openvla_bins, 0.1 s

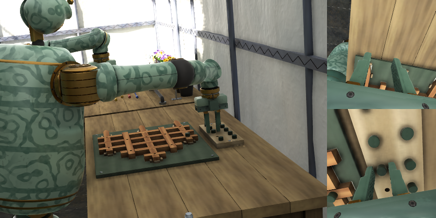R 180 71 1796, 10 97 23, 98 -14 14, 25. L -237 -77 2027, 10 97 23, 98 -13 13, 37. Base. Camera 515, -10 -97 -23

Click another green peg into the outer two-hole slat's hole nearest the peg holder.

128 128 128 128 128 128 59 128 128 128 128 128 128 85 128 128 128
